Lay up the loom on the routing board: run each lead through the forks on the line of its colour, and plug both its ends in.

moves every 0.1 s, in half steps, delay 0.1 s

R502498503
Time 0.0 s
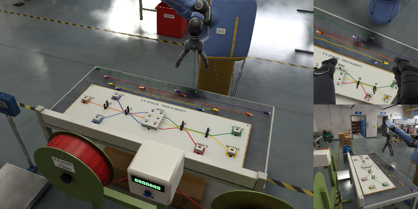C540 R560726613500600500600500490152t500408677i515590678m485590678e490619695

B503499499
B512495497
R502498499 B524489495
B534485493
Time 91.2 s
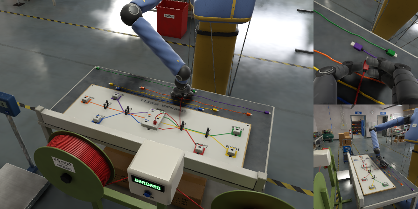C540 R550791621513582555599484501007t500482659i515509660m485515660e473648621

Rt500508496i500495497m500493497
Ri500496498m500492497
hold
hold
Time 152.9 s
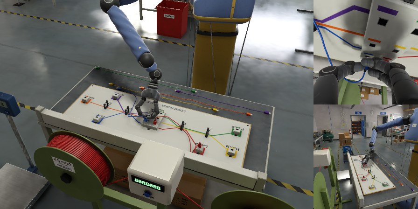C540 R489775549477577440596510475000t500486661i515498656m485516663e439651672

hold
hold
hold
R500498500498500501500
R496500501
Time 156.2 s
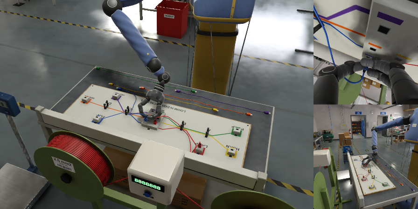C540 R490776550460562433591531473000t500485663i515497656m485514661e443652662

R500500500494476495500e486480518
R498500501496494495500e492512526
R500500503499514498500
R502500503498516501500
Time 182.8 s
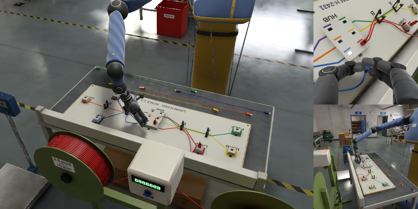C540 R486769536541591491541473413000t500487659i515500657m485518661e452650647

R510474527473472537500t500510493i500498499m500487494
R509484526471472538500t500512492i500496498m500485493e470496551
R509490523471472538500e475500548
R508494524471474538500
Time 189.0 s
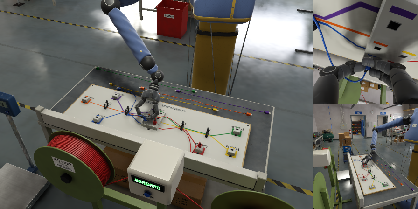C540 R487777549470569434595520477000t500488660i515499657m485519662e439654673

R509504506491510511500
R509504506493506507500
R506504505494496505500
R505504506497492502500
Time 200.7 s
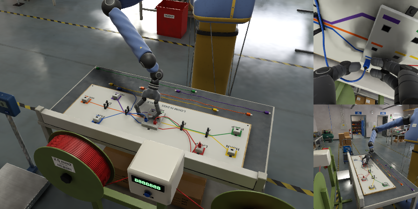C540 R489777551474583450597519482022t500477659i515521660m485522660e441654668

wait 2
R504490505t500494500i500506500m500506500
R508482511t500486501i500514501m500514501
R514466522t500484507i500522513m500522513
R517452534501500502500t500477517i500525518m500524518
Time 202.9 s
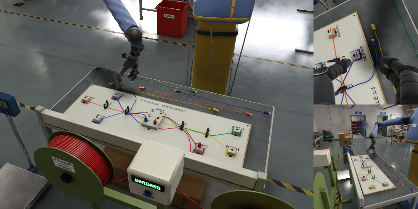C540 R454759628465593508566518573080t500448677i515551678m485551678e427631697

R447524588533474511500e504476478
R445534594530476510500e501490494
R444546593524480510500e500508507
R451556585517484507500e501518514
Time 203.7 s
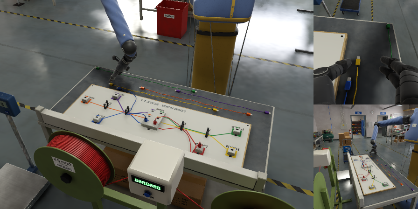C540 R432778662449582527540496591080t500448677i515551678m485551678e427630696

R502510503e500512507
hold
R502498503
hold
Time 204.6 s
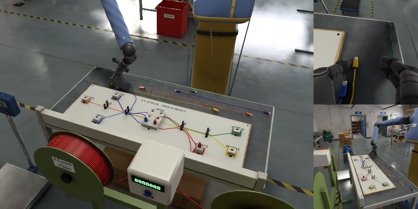C540 R431782663449582527540495592080t500448677i515551678m485551678e427632697

R498506504
R501506502
R503506500
R503506500
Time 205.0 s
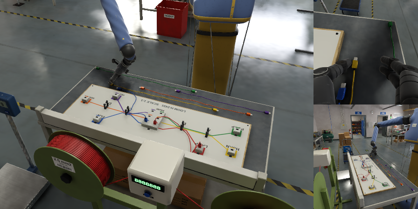C540 R430784663449582527540495592080t500448677i515551678m485551678e427633696

R503506500
R503506500
R501508502
R502506503
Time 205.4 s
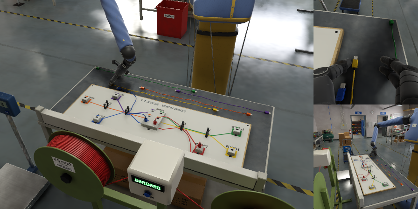C540 R430786663449582527540495592080t500448677i515551678m485551678e428634695

R502502503
hold
hold
R504496502
R505496506
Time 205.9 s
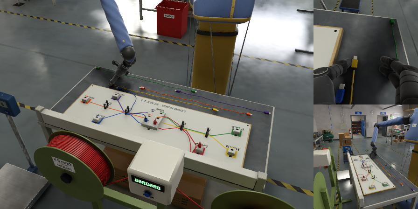C540 R430787663449582527540495592080t500448677i515551678m485551678e428635695

R508496514502500499500
R512496523
R514494529t500504500i500496500m500496500
R513486528t500510491i500488488m500488489
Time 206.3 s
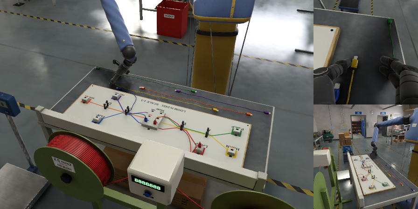C540 R432787667449582527540494592080t500448677i515551678m485551678e428635696

R512476521499498498500t500512487i500488487m500488488
R505472506502494499500t500512483i500487483m500488483
R495474494506488498500t500511488i500490490m500490489
R490486480509482496500i500489495m500490494
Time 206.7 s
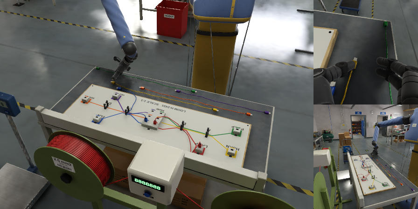C540 R433782670449582526536493593050t500462662i515535663m485536664e426632701

R486500473511476495500t500504498i500491499m500490498
R486508473509476496500t500502500i500495500m500495500
R488512479508480497500t500503501i500496500m500496500e502502486
R493512490503488498500t500506501i500498500m500498500e501500492
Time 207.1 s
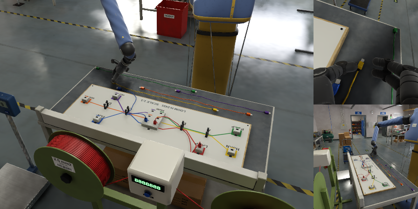C540 R429783664448582524520485597035t500469658i515526660m485526660e426632700

R499508496500494500500t500500499i500497499m500497499
R501502502500498500500t500501498i500496498m500495498
Rt500500499i500499500m500499500
Rt500505499i500498499m500498499
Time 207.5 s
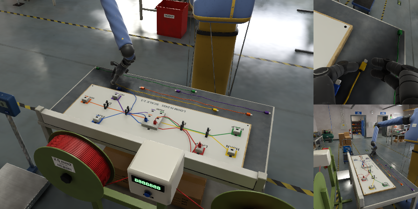C540 R428785663447582523516484597029t500471657i515522659m485522659e427632698

R504498502t500503501i500502501m500502501
hold
hold
hold
R502498499500506500500t500501500i500499500
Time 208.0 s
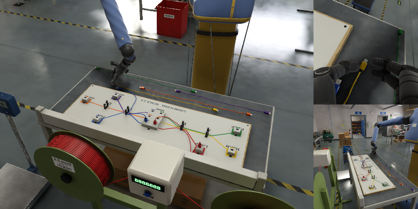C540 R429786663448582522516484597026t500474658i515523660m485523660e427632698

R502500496500514500500t500503499i500498499m500498499
R501500492498520501500t500501500i500499500m500499500
R501502492500524503500t500504499i500497499m500497499
R503504493501518502500t500506498i500495499m500495499
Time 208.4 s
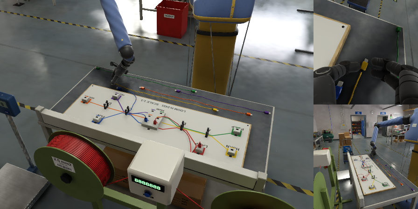C540 R428786662450582527525484596024t500476658i515522659m485523659e427633695

R503504498500508500500t500500501i500500501m500500501
R501506502t500502500i500498500m500498500
R502508503t500498502i500501501m500501501
R504508502
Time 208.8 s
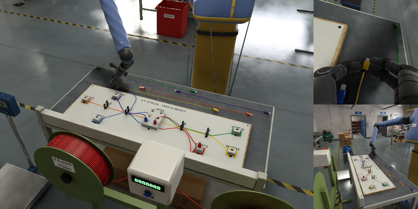C540 R428788661452582531533484593019t500479658i515520660m485521660e428635692

R503506500
R503506500
R501508502
R501508502
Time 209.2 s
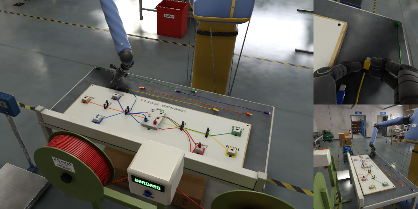C540 R429790661452582531533484593020t500478659i515520660m485520660e429636691

R501508502
R503496500
R503494500m500500502
hold
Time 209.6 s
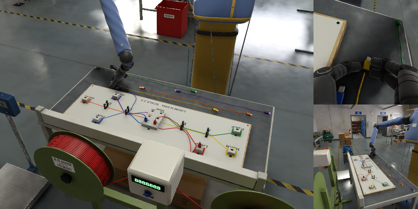C540 R428791661452582531533484593020t500478659i515520660m485521659e429637691

hold
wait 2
Rt500505500i500495500m500495500
hold
Rt500505500m500495500
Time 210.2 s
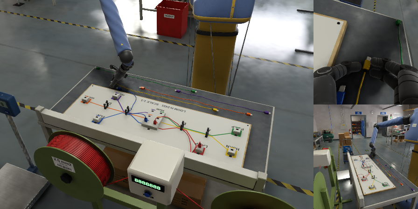C540 R428791661452582531533484593019t500479659i515520660m485520660e429637691

Rt500504500i500495500m500495500
Rt500503500i500495500m500495500
Rt500498499m500500501
Rt500498499i500495500m500501500
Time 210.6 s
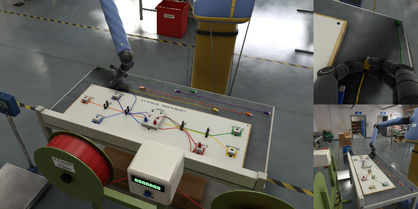C540 R428791661452582531533484593008t500484659i515513660m485516660e429637691

Ri500495500
Rt500501500i500501500m500499500
Rt500504499i500499499m500496499
R504496502t500507497i500498498m500494498
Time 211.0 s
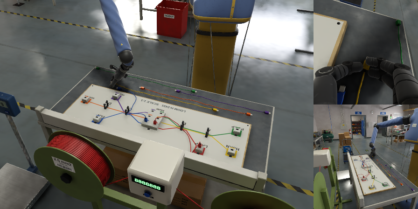C540 R428791661452582531533484593008t500482658i515509660m485517660e429637691

Rt500508496i500495497m500493497
Rt500506497i500497498m500494498
Rt500504498i500499500m500495498
Rt500503499i500502501m500495499
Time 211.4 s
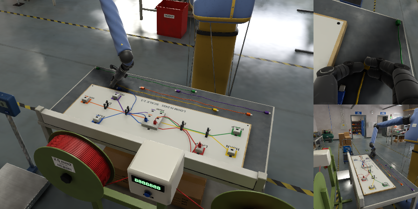C540 R429791661452582531533484593004t500484658i515506657m485516660e429637691

hold
hold
R501490502t500504498i500499500m500494498
R501480502t500507496i500497499m500492497
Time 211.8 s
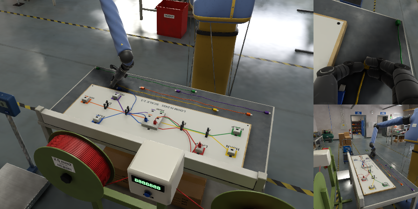C540 R429791661452582531533484593005t500484659i515508658m485516660e429637691

R506464495497502500500t500508495i500496498m500491495
R512446489494506499500t500509495i500496498m500490495
R520426480490510497500i500497499
R527408468486514495500t500511494i500496499m500488494
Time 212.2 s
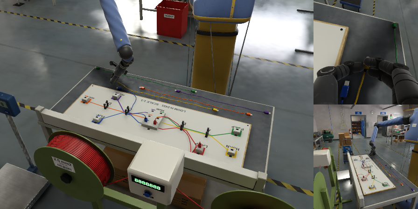C540 R430782659453583529535487593003t500485659i515504657m485516661e428633695

R535396460483520493500t500513493i500496498m500486493
R539394452481522491500t500514491i500495497m500484491
R534412458484518495500t500515490i500495497m500482490e493466527
R527430468488514497500t500517489i500495497m500480489
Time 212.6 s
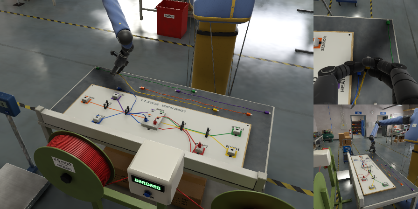C540 R437761650462589523547497588000t500486659i515500655m485517661e425625705

R524440472489514495500t500517488i500495497m500480488
R523442474489512495500t500519487i500493496m500478487e496474515
R524442472489512495500m500477487e498466504
R524442472489512495500t500518488i500495497m500478488e498466504
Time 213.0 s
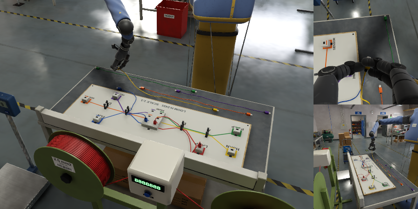C540 R442748644467592518555504583000t500486659i515499655m485517662e424619709

R526442474489512495500t500515491i500497499m500480490e497470510
R532440469486514495500t500516490i500496498m500479489
R548436453483520493500t500512492i500499499m500482490
R564442439479522491500t500510493i500500499m500483491
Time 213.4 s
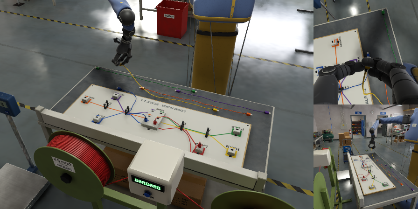C540 R448736636472595512564509576000t500487660i515499656m485517662e424612711

R578462431479522491500t500513492i500498499m500482490
R589482425477524492500t500514491i500496498m500480489
R597494422477524492500t500516489i500495497m500479488
R600502423476522490500t500518487i500494495m500477486e514476431
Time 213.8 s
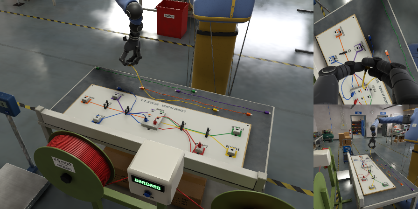C540 R466729620479598500577517561000t500487660i515499656m485517662e425611703

R601504422476522490500t500519487i500493495
R602500419475524489500m500475486
R601504422476522490500
R600504423476522490500e524506424
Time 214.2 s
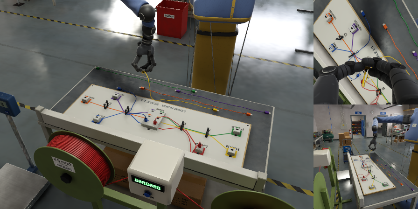C540 R487730602484598487588521544000t500487660i515499656m485517662e428607685

R601504422475522489500e526504424
R601504422475522489500
R602504423476522490500
R601504422474522492500
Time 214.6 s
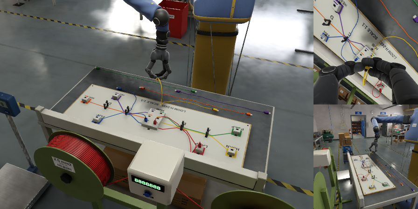C540 R509731584487595472595520524000t500487660i515499656m485517662e436608665

R600506423474522492500e548520413
R590510427474522492500e546524420
R565516436476524490500e534530445
R528528450476524490500
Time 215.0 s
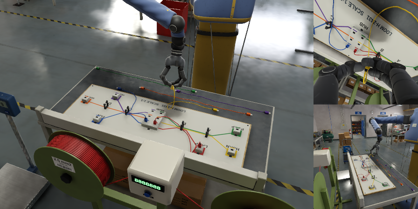C540 R529733567486590459598517504000t500487660i515499656m485517662e447612644

R482546469474522492500
R447558484474522492500t500519487i500492495m500475484
R419566497474522492500e444556593
R411568500477518492500e447550600
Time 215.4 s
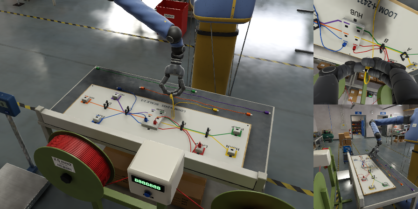C540 R523744560484583447598509484000t500487660i515499656m485517663e447622645

R424566498481514494500e462542580
R444562494485510496500
R466556490490506500500
R479550491
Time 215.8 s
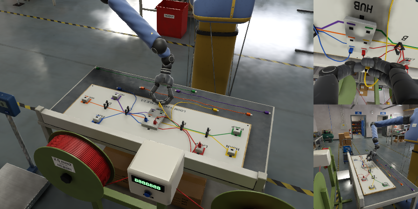C540 R509758558481577439596503473000t500487660i515498656m485517663e440630658

R489542491497500500500
R493532493
R496522498e504508495
R497512500t500517490i500494496m500476485
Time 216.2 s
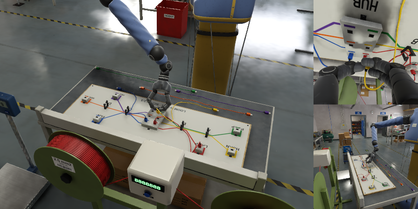C540 R506767556481576438596502472000t500487660i515498656m485517663e441636659

Rt500513492i500497498m500478487
Rt500510495i500499500m500481489
Rt500509495i500500499m500482489
hold
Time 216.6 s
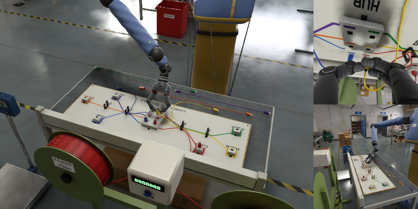C540 R506768555481576438596502473000t500487660i515499657m485516663e441636658

hold
hold
R503502500497500500500
R504510502493502500500
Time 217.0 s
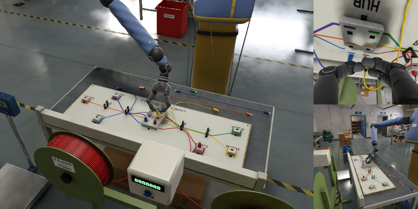C540 R506769555481576438596502473000t500487660i515499657m485516663e441636658

R505520504487504502500
R505524504484504502500t500511494m500482489
R504522505486502501500t500512493i500497498m500480488
R501512504488502501500t500514491i500495497m500479486e501524509
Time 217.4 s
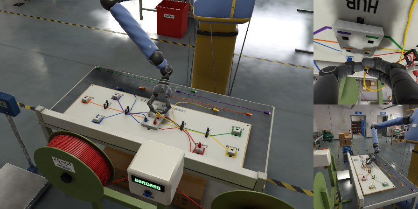C540 R507773555479570432595500470000t500487660i515499657m485516663e442640658

R501506504t500516490i500494496m500477485e500518510
Rt500518488i500493495m500476484
Rt500518489i500494496
Rt500514492i500497498m500478487
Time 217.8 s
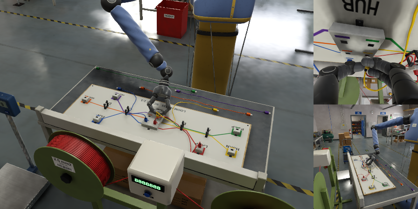C540 R506775556478568430595500469000t500487660i515498656m485517663e442644659

Rt500510494i500499499m500481488
Rt500509495i500500499m500482489
R501496502
hold
R503496500497500500500
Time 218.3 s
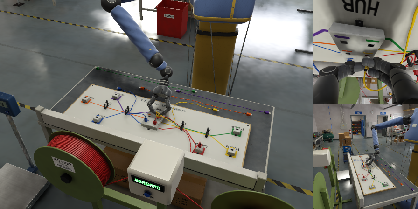C540 R506775556478568430595499470000t500487661i515499657m485516663e442644659

R502500499494500502500e501514504
R499504498491502501500e501524509
R497504500494502502500t500510494i500498499m500481489
R502496503500500500500
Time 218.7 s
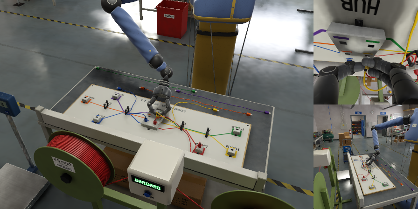C540 R506775555477565428595499469000t500487661i515499657m485516662e443646660

R504496502500500500500t500511493m500481488
hold
hold
R502496503
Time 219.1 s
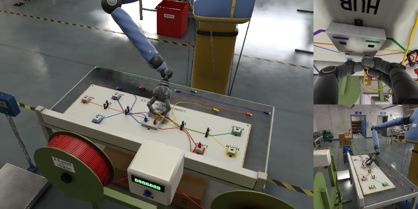C540 R506775555477565427595499469000t500487661i515499657m485516662e443647660

hold
R501496502498500501500t500510495i500499499m500482489
R498498501497500502500t500509495
R496500501e499510508
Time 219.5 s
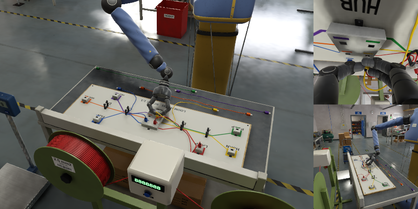C540 R506775555477564427595499469000t500487661i515499657m485516662e443647660

R493500500e494514519
R493500500500500503500t500510494m500481489e496514515
R498500501495504511500t500513493i500497498m500480488e510518490
R507502503491506519500t500514491i500496497m500479486
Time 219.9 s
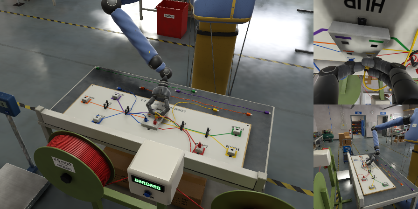C540 R504776555476563426595500469000t500486661i515499657m485516662e442649662

R510502503491498519500t500516490i500494496m500477485e523524471
R508502501495490516500t500518488i500493495m500476484e513526493
R505502504495486514500t500520487i500492494m500474483e505524506
R505502504492488513500e506526505
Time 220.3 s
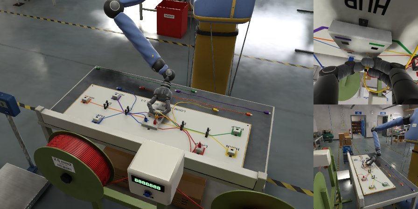C540 R505776555470556423595510470000t500487661i515498657m485516662e446653658

R506502505491500511500e519546496
R509502506491512511500e531560488
R508504504491506509500e524548495
R505504504494496505500e507526507
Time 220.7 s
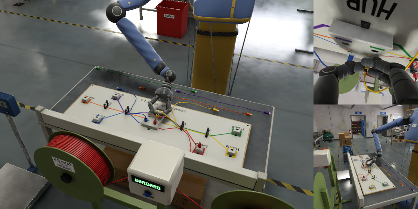C540 R506776556466550420594516470000t500487661i515498656m485516662e449661657

R504504505497494502500
hold
hold
hold
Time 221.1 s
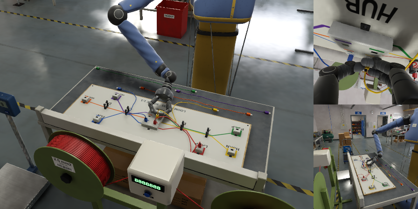C540 R506776556467547418594517472000t500487661i515498656m485516662e450664658

R502500499508488497500
R499498496515480494500
R496496501514490492500
R498498504510506490500
